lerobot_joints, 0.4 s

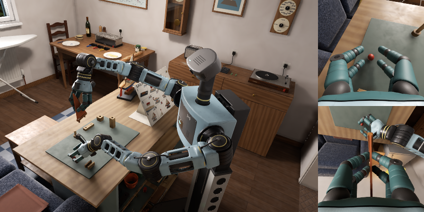R joints 107 30 -79 63 -76 91 72, 604 -137 332, 22 34 -91, -82 57 2, 0, tips 19 -7 130, 19 7 131, -19 7 130, -19 -7 131. L joints 71 -3 -88 55 -141 40 -44, 655 -132 52, 66 -39 -65, -51 -86 0, 30, tips 19 23 131, 19 -23 130, -19 -23 130, -19 23 131. Torso joints 747. Base. Camera 521 777 924, -26 -80 -54, -96 26 8
{"right_j1.pos": 106.8, "right_j2.pos": 30.2, "right_j3.pos": -79.5, "right_j4.pos": 63.3, "right_j5.pos": -76.3, "right_j6.pos": 90.8, "right_j7.pos": 72.2, "right_grip.pos": 0, "right_thumb_x.pos": 18.8, "right_thumb_y.pos": -7.4, "right_thumb_z.pos": 130.5, "right_index_x.pos": 18.6, "right_index_y.pos": 6.8, "right_index_z.pos": 130.7, "right_middle_x.pos": -18.6, "right_middle_y.pos": 7.5, "right_middle_z.pos": 130.4, "right_ring_x.pos": -18.6, "right_ring_y.pos": -6.7, "right_ring_z.pos": 130.7, "left_j1.pos": 71.4, "left_j2.pos": -2.5, "left_j3.pos": -88.3, "left_j4.pos": 55.3, "left_j5.pos": -140.8, "left_j6.pos": 40.4, "left_j7.pos": -43.7, "left_grip.pos": 27, "left_thumb_x.pos": 18.6, "left_thumb_y.pos": 23.0, "left_thumb_z.pos": 130.6, "left_index_x.pos": 18.6, "left_index_y.pos": -23.0, "left_index_z.pos": 130.5, "left_middle_x.pos": -18.6, "left_middle_y.pos": -23.0, "left_middle_z.pos": 130.5, "left_ring_x.pos": -18.6, "left_ring_y.pos": 22.9, "left_ring_z.pos": 130.8, "t1.pos": 747.2, "forward.pos": 0.0, "left.pos": 0.0, "turn_left.pos": 0.0}

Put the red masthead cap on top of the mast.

{"right_j1.pos": 106.8, "right_j2.pos": 30.2, "right_j3.pos": -79.5, "right_j4.pos": 63.4, "right_j5.pos": -76.2, "right_j6.pos": 90.7, "right_j7.pos": 72.2, "right_grip.pos": 0, "right_thumb_x.pos": 18.8, "right_thumb_y.pos": 5.8, "right_thumb_z.pos": 124.3, "right_index_x.pos": 18.6, "right_index_y.pos": -15.9, "right_index_z.pos": 117.6, "right_middle_x.pos": -18.6, "right_middle_y.pos": -14.5, "right_middle_z.pos": 117.4, "right_ring_x.pos": -18.6, "right_ring_y.pos": 16.6, "right_ring_z.pos": 117.0, "left_j1.pos": 70.1, "left_j2.pos": -9.6, "left_j3.pos": -88.5, "left_j4.pos": 41.3, "left_j5.pos": -137.6, "left_j6.pos": 34.0, "left_j7.pos": -49.3, "left_grip.pos": 27, "left_thumb_x.pos": 18.6, "left_thumb_y.pos": 23.1, "left_thumb_z.pos": 131.6, "left_index_x.pos": 18.6, "left_index_y.pos": -23.0, "left_index_z.pos": 131.5, "left_middle_x.pos": -18.6, "left_middle_y.pos": -23.0, "left_middle_z.pos": 131.5, "left_ring_x.pos": -18.6, "left_ring_y.pos": 23.9, "left_ring_z.pos": 130.8, "t1.pos": 747.2, "forward.pos": 0.1, "left.pos": 0.1, "turn_left.pos": 0.0}
